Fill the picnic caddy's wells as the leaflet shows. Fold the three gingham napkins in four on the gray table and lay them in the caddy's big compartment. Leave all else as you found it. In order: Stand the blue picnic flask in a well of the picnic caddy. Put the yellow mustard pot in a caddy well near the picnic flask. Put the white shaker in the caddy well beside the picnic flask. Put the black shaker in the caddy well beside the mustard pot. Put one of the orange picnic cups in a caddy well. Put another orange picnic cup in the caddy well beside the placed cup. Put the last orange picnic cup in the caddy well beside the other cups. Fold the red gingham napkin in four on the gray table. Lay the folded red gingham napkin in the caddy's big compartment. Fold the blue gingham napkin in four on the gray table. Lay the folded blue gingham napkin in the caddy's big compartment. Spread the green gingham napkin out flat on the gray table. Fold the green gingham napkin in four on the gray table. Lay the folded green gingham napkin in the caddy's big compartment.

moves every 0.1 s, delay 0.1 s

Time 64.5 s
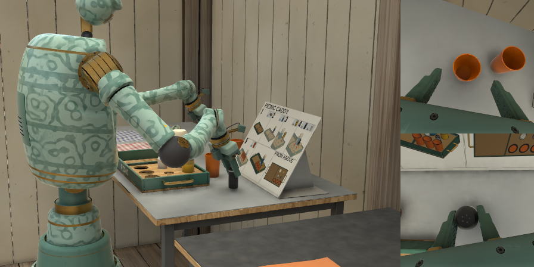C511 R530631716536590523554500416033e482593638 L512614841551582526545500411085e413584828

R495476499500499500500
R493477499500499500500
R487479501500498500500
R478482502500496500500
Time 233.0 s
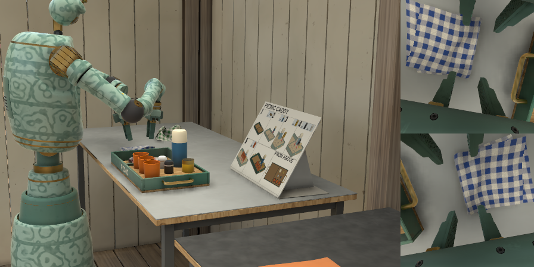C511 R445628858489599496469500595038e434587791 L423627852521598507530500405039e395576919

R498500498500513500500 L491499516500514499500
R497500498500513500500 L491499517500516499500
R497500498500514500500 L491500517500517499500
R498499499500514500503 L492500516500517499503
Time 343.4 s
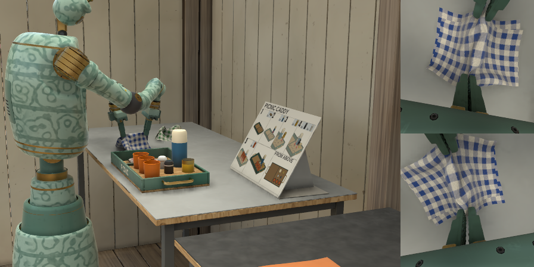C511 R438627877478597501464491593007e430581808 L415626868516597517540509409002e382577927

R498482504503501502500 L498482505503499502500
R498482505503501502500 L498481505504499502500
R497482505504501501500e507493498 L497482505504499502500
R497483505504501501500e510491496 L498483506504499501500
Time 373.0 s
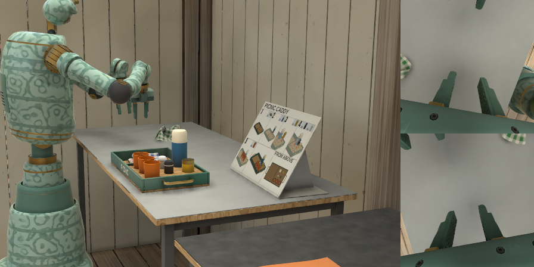C511 R434608878496598517590496543041e422570799 L413606902514597480411503455038e367586965

R523500530501498498500 L516498538501498498500
R522502530502498498500 L516498537501498499503
R523504530502497497500 L515499534501498499500e494500511
R524506532502496497503 L515499531e494502507
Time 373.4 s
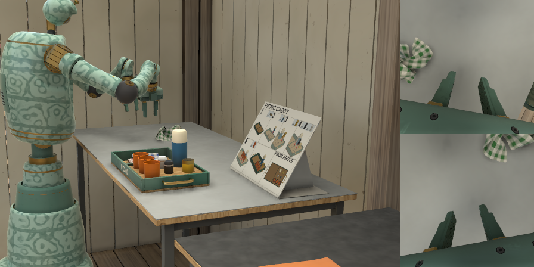C511 R445609893498598519588493547041e427572817 L421605921516597481413505452041e363585974

R524508532501496498500 L516501529501500498500
R524509532501495498500 L517501529
R523510531502495497500 L518503530501500498500
R522509529502496497500 L520504531501501498500
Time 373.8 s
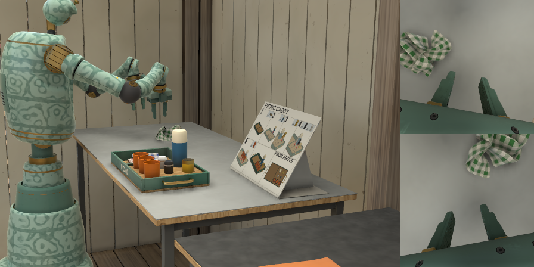C511 R454612905499598520585491552044e427573829 L427606932518597482413507452041e362585976

R519508524501496498500 L521506531501502498500
R516507520501496498500 L522506530501502498503e502500496
R512506515 L522507530501502498500e504499495
R508504509501499498500 L521507529501502498500e505497497
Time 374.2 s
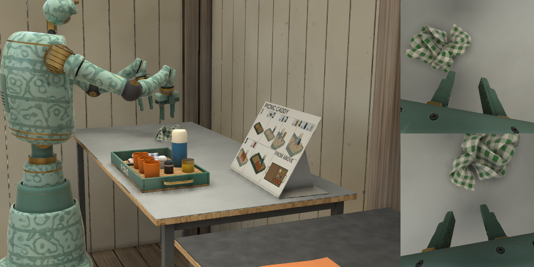C511 R462616916499598521581488557044e426572843 L436608946519597483412509454043e362585976

R503502504 L519506527501502498500
R501500501 L518506524501503498500
L516505520501502498500
L513504517501502498500
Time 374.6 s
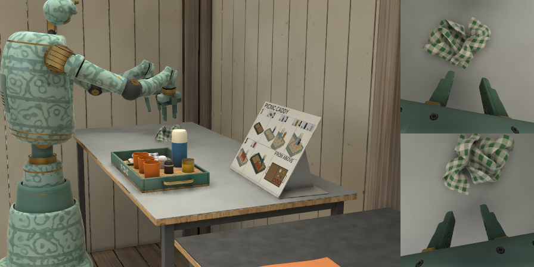C511 R464617919501598522580487558044e426572846 L444611957520596482410511457044e365583975

L509503512
L506502508
L503500503501500499500
hold
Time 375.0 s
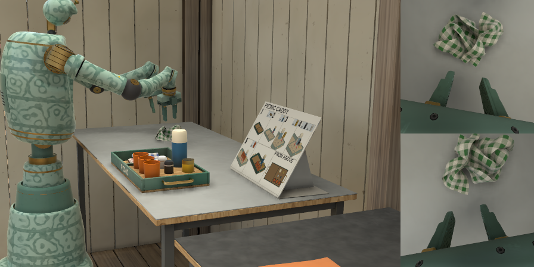C511 R464617919501598522580486558044e426572846 L448613963521596483410513459044e367580975

hold
hold
R499500500500499500500 L501502499500502499500
R499501500500497500500 L502506499499504498500
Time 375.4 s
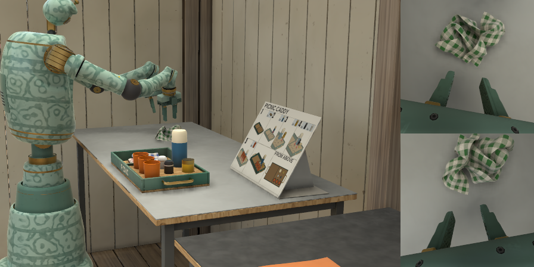C511 R464617918501598522580486558044e426572846 L449613963522596483410514460044e367580975

R499502501499495500500 L503510497499508498500
R499504502498494500500 L504514496499511497500
R498505502498492499500 L506517495498513496500
R498506502498490499500 L507520495497515495500
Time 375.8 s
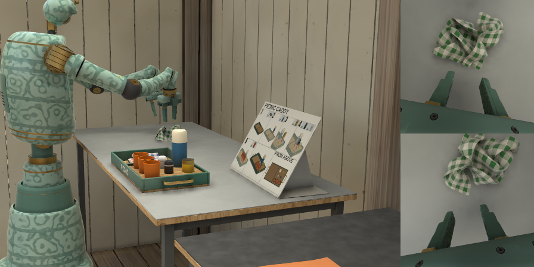C511 R464618919499598520576488564044e426572847 L451618962523595479406516472044e367581974

R498507502497489499500 L507520494497516495500
R498508502497488499497 L506520494497515496500
R497508503497486499500 L506517495497514496500
R497509503496485498500 L505515496497512497500
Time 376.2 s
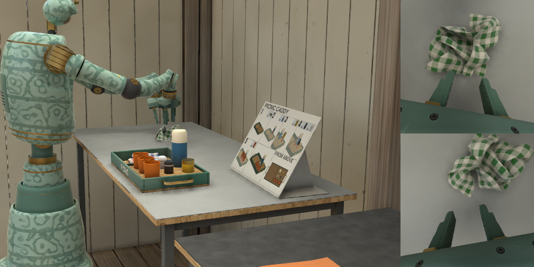C511 R463622920497599516563489577041e425572851 L454627960522592469403521493044e369581971

R498510503496484497500 L503511497498509497500
R498510503496484497500 L502508498499506498500
R497510504496484498500
R498510503497484497497 L500500499
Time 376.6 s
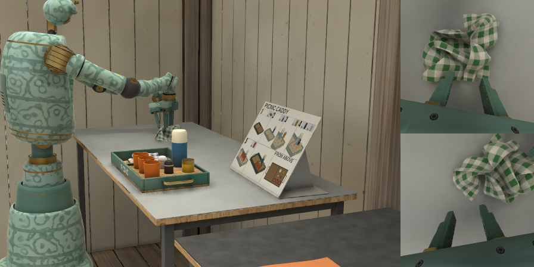C511 R462626921497600509543493590041e423571856 L455632958521591464403524504044e371578968

R498511504497484497500
R498511504497484497500
R498509504497485497500
R498509503498486497500
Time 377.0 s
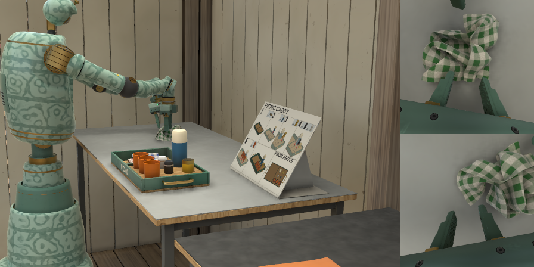C511 R462631923500600504520496598038e421571861 L455632958521591464403524504044e372578968

R498509503498486497500
R499509503498487497500
R499508503499488497500
R499506503499490497500
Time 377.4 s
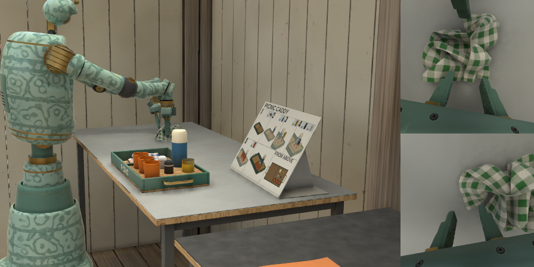C511 R461635925503600502499498600038e419572864 L455632958521591464403524504044e372578968

R499505502499492497500
R499504502499493498497
R499503501500495499497
R500501501500497499500
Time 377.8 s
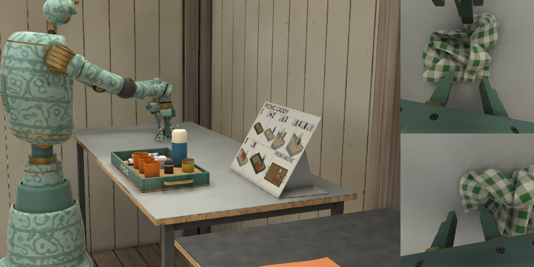C511 R461638926506600501487500599035e418573865 L455632958521591464403524504044e372578968

hold
hold
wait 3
R499502500 L499502497
R498504500 L499505494
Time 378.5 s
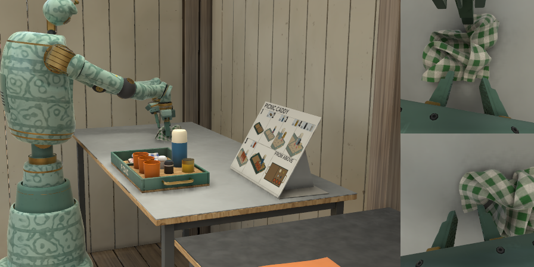C511 R461638926507600501486500599035e418573865 L455632958521591464403524504044e371578968

R498506501 L499508493
R498508501 L499509493
R498509501 L499509495
R499508500 L500509497
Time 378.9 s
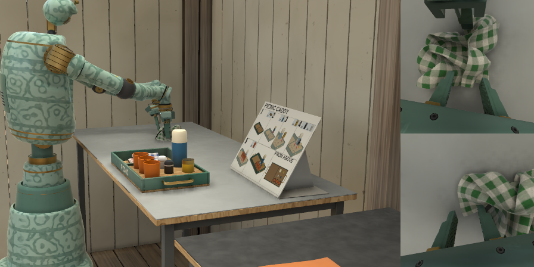C511 R460641926507600501486500599035e417573866 L455635956521591464403524504044e371579967

R500507500 L500508497
R500506500 L500507498
R499504500 L500506499
R499503500 L500504499
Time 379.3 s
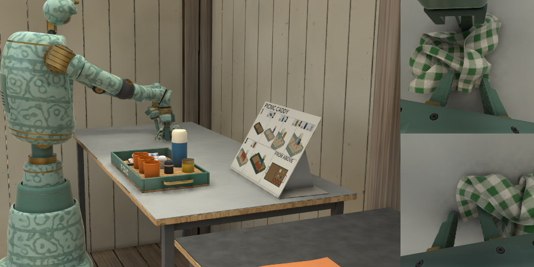C511 R460644926507600501486500599035e416574868 L455639955521591464403524504044e372579965

hold
L500500500
hold
hold
hold
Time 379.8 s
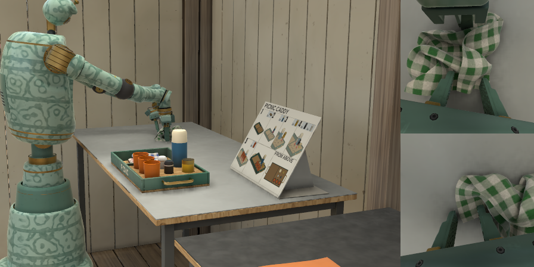C511 R460644926507600501486500599035e415574868 L455640954521591464403524504044e373579965

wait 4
R500501499500500500497 L500499501500500500494
hold
L501499500
hold
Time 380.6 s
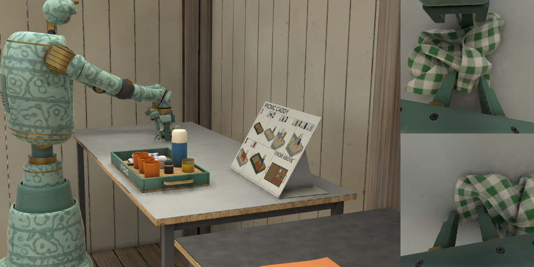C511 R460644926507600502485499599032e416574868 L455640955521591464403524504038e373579965

R500501499499500500496 L501499499500500500495
hold
R500501499500500500495 L501499500500500500494
hold
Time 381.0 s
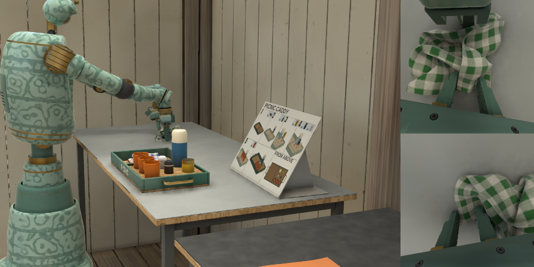C511 R460644926506600501485500599028e415574869 L456640955521591464403524504033e373578964

R500501499499500500496 L501499499500500500494
hold
R500501499500500499495 L501499500500500500494
L501500500
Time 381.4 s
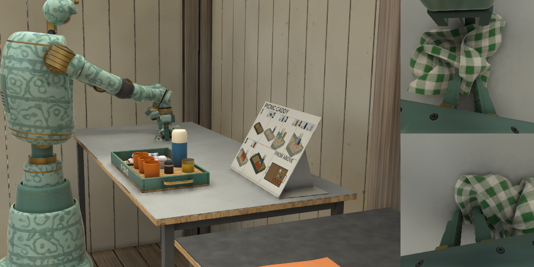C511 R460644926506600501485500599019e415573869 L456640955521591464403524504021e374577964

R499501498500500500496 L502500500500500500495
L501499500
R500501499499500500497 L501499500500500500497
hold
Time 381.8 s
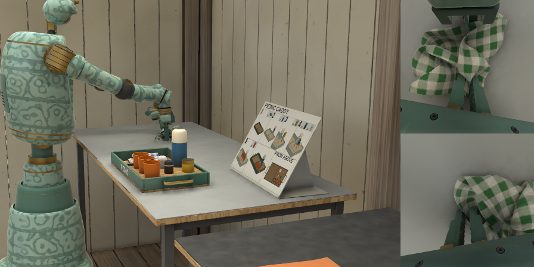C511 R460644926507600502485499599011e416574868 L457640955521591464403524504010e375576963

L501499500500500500504
hold
R500501499500500500495 L500499500500500500495
hold
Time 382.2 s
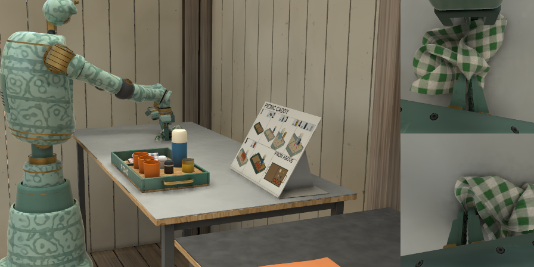C511 R460644926507600501485500599005e415574868 L457639955521591463403524504007e376575963

L500500500
hold
hold
hold
